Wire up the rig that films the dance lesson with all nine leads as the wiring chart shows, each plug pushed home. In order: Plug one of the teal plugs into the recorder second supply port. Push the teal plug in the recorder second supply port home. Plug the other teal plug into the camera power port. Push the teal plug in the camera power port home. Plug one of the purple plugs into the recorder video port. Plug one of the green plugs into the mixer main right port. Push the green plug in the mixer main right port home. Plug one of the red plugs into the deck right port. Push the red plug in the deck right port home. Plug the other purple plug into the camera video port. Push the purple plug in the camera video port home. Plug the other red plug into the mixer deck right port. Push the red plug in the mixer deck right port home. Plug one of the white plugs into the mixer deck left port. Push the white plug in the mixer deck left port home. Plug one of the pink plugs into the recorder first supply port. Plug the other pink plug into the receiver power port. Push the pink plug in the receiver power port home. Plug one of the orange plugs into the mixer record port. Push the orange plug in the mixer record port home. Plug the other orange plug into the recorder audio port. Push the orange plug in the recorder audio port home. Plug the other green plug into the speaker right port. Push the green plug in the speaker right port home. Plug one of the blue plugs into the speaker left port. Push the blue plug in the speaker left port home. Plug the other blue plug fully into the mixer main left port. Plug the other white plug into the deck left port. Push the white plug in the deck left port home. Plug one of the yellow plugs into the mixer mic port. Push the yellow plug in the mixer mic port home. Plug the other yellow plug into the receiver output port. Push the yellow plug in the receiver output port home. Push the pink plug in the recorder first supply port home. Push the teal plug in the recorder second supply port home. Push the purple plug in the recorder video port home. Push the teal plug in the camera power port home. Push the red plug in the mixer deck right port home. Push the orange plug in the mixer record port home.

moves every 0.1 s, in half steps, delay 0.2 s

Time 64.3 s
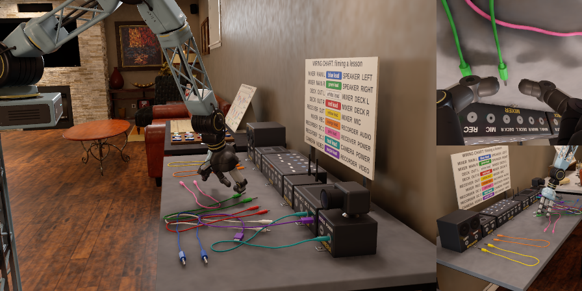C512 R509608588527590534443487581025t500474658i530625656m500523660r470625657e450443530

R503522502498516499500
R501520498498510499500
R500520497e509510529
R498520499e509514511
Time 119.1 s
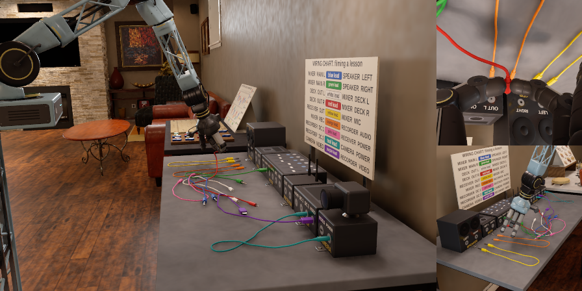C512 R501595681536591522463492592004t500484659i530608670m500511661r470599674e428433632

R566540476497526498500t500515490i500497502m500477484
R557546481500516497500i500497502m500476484
R545542485500510497500t500516490i500497502m500475483
R532532489500506497500t500516489i500498501m500475482r500499501
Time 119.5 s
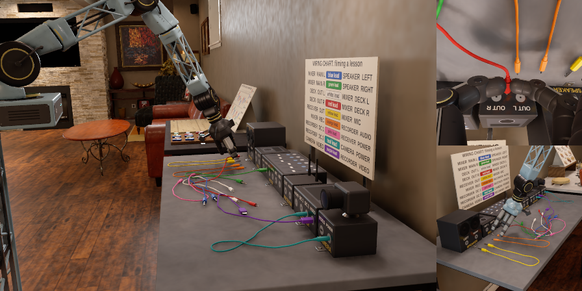C512 R515602676540591513482494598004t500484659i530608670m500511661r470601673e432443635

R516518494
Rt500517488i500498501m500474481r500497501
Rt500514491i500495503m500478486r500494503
Rt500511493i500493504m500483489r500493503
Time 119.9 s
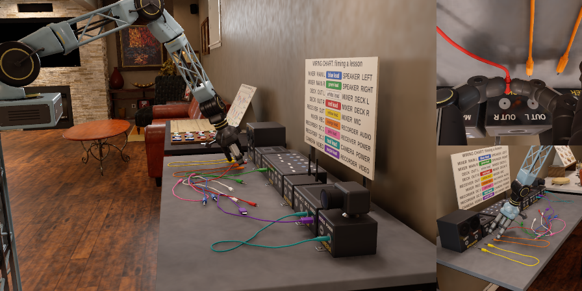C512 R520607675541590511485494599004t500484659i530606671m500511661r470600674e434449636

Rt500510494i500509494m500485491r500509495
Ri500517489r500518490
hold
Ri500514489r500517488
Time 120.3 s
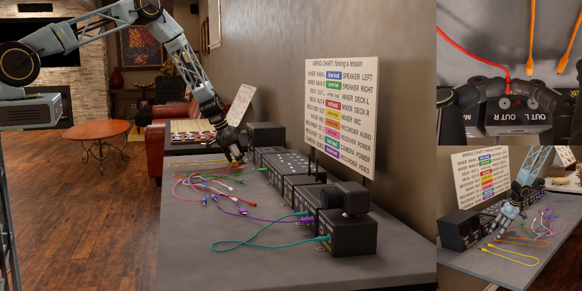C512 R519607675541590511485495599004t500484659i530610668m500511661r470604671e434449636

Ri500510491r500515488
hold
hold
hold
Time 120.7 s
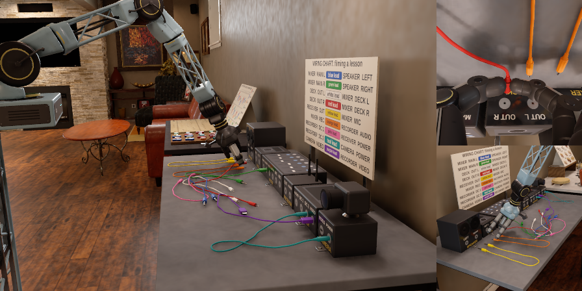C512 R519607675541590511485495599004t500484659i530625657m500511661r470624658e434449636

hold
hold
R524500500498498503500
R548502502498496506500
R557502499
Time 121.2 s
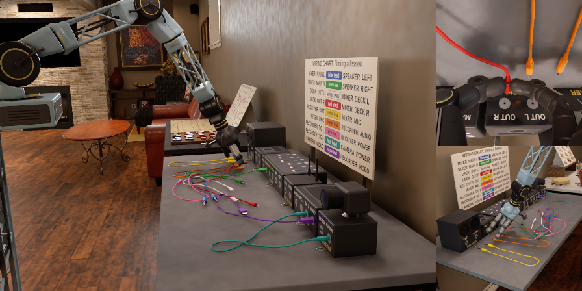C512 R521607675541591511484495599004t500484659i530626655m500511661r470626656e436449634

R546498501500498503500
R528498505
R520498502
R512500501503500500500
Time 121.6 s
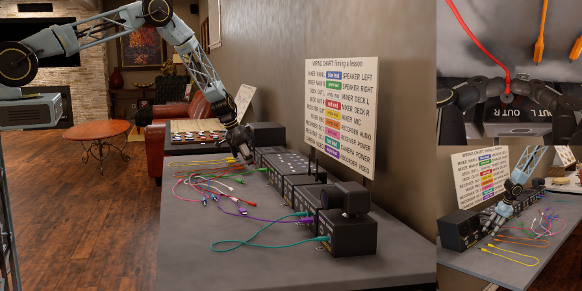C512 R530607676538592511483495598004t500484659i530626655m500511661r470626656e444454624

hold
hold
hold
hold
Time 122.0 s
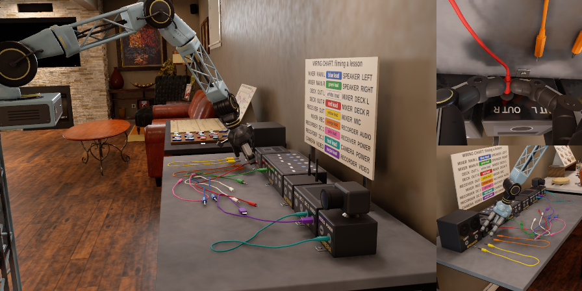C512 R532607676538592512483495598004t500484659i530626655m500511661r470626656e445455623

hold
hold
hold
R506500499498500506500
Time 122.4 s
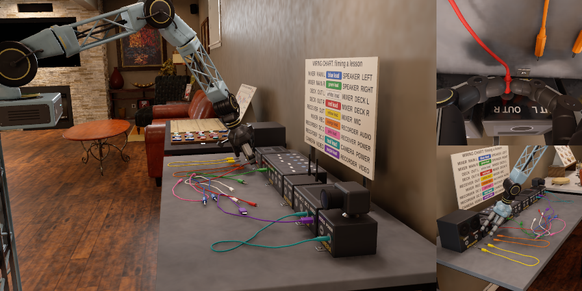C512 R532607676538592512482494598004t500484659i530626655m500511661r470626656e445455623

R508496499498500510500
R513496499
R513496502500498503500
hold
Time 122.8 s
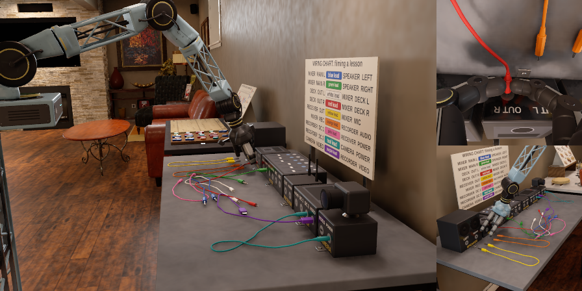C512 R533606676534594511483495598004t500484659i530626655m500511661r470626656e448457618

hold
hold
hold
hold
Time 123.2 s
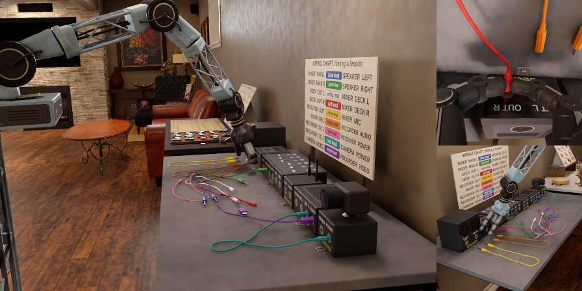C512 R533606676533594511482495598003t500484658i530626655m500511661r470626656e449457617

Rt500508496m500488493
Rt500503498m500495497
R503500500t500499500m500501500
hold
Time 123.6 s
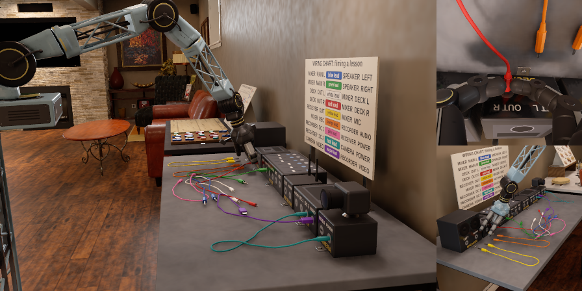C512 R533606676533594511482494598004t500484658i530626655m500511661r470626656e449457617

Rt500498500m500501500
Rm500502500
Rt500496500m500503500
Rt500494500m500508500r500499501
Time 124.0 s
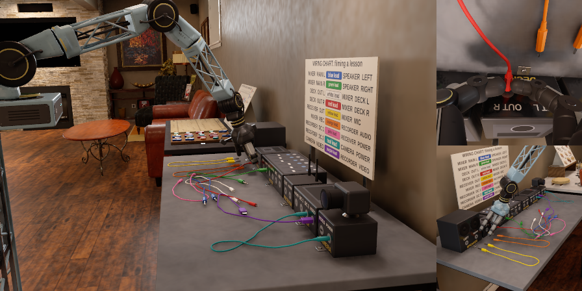C512 R534606676533594511482494598006t500482658i530626655m500512661r470626656e449458617

Rt500496500i500499501m500506499
Rt500499500
hold
Ri500499501
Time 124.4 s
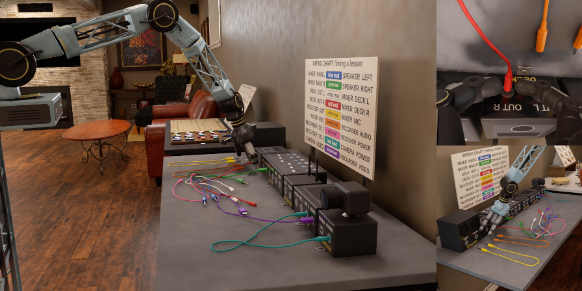C512 R534606676533594511482494598017t500478658i530626656m500518661r470626656e449458617

hold
hold
hold
hold
R498500499
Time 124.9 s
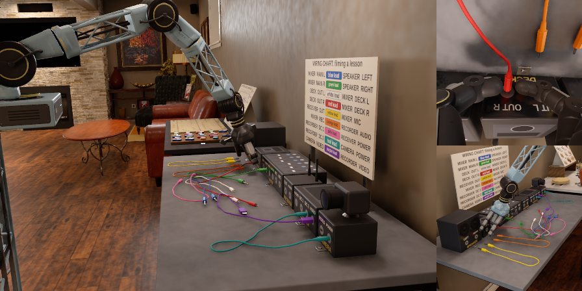C512 R533606676533594511482494598016t500479658i530625657m500519660r470625656e449458617

R491500499501500498500
R482500497503500495500
R478502499505498493500
R480506498506498495500
R484514499506498495500
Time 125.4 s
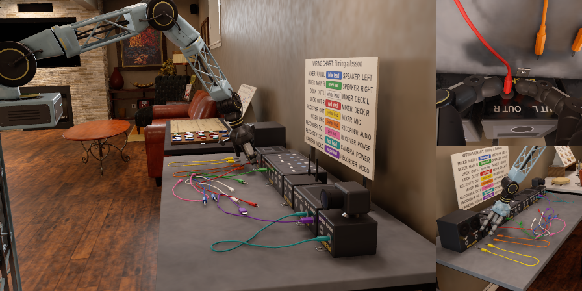C512 R531606676535593513482493598016t500479658i530625657m500519660r470625657e447455620

R492518497506498495500
R494512501503498495500
hold
hold
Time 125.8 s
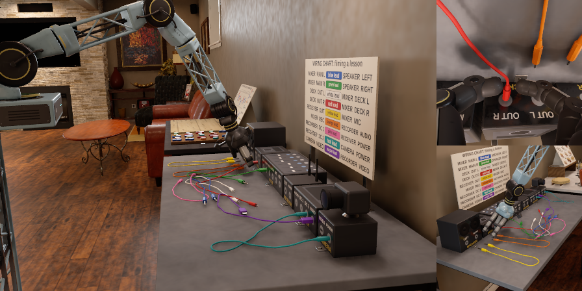C512 R529609676539591518480490597016t500479658i530625657m500519660r470625657e445454624

hold
R500500500
Rt500501500m500499500
Rt500505500m500495500
R498500499
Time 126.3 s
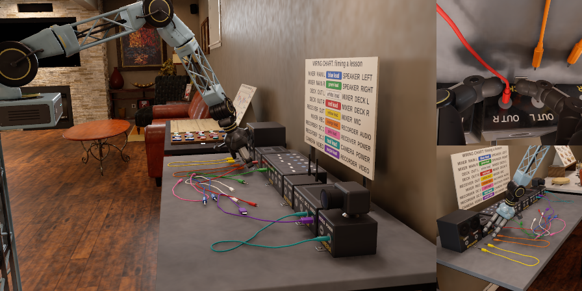C512 R528609676539590518479490597016t500479658i530625657m500519660r470625657e444454625

Rt500505500m500495500
Rt500504500m500495500
Rt500504500m500495500
Rt500504500m500495500
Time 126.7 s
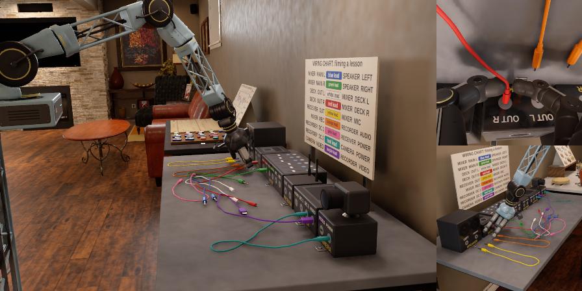C512 R528610675539590518479490597005t500484658i530625657m500513660r470625657e444454625

Rt500504499m500494499
Rt500501498m500496498
Rt500507495i500495505m500488493r500495504
Rt500511493i500493506m500482489r500493506
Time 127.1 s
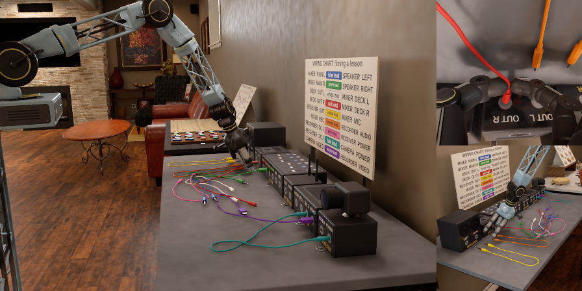C512 R528609675539590518479490597001t500486659i530625657m500510661r470625657e444454625

Rt500512493i500493506m500481488r500493506
Rt500512493i500490508r500492506
Ri500493505m500482488r500492506
Ri500495503r500492506
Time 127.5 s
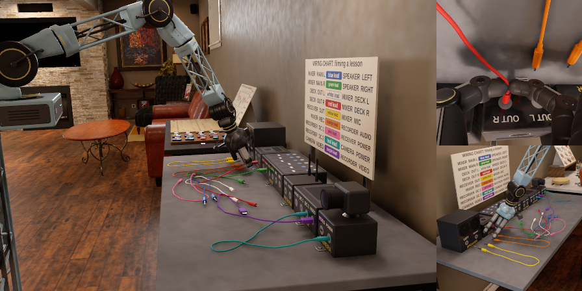C512 R528610675539590518479490597000t500487658i530614666m500508660r470617663e444454625

Ri500498502r500492505
R502500501r500492505
R507500500r500492505
R512500501t500512492i500500499m500480487r500492505
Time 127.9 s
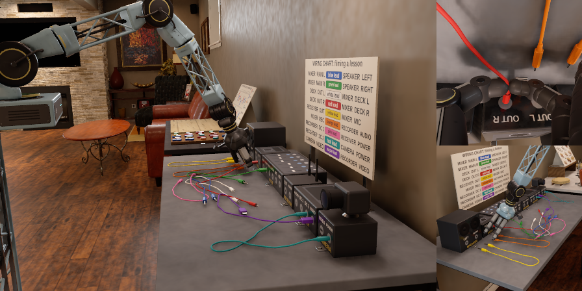C512 R528610676539590518479490597000t500487658i530607671m500508660r470607670e444454625

R516498501t500514491i500497502m500478485r500493504
R520498502t500516490i500495503m500475483
R523498502t500517489i500494503m500473481
R526498501i500497501m500472480r500498501
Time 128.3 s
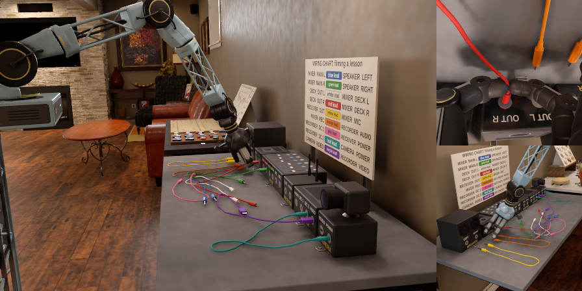C512 R529609676539590518479490597000t500488657i530606672m500508659r470599675e445455624

R522500501t500517489i500498501
Ri500496502
Ri500495502r500499500
R520494499i500496502
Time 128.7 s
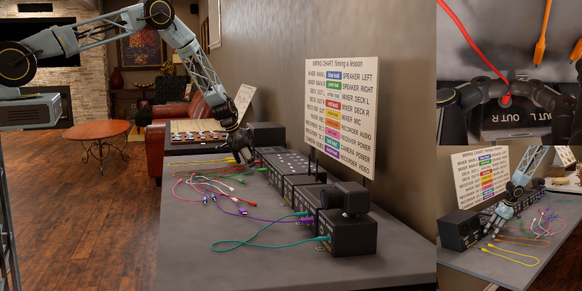C512 R530610676539590518479490597000t500488656i530601674m500509658r470598675e446456623

Ri500497501r500499500
R520498499i500496502m500472481r500498501
hold
hold
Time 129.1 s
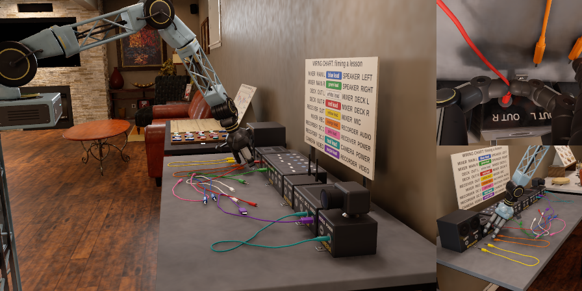C512 R530610676539590518479490597000t500488656i530597675m500509658r470596676e445456623

hold
hold
R513498499t500514491i500501499m500476484r500502498
R504498498t500503497i500506497m500491493r500514492
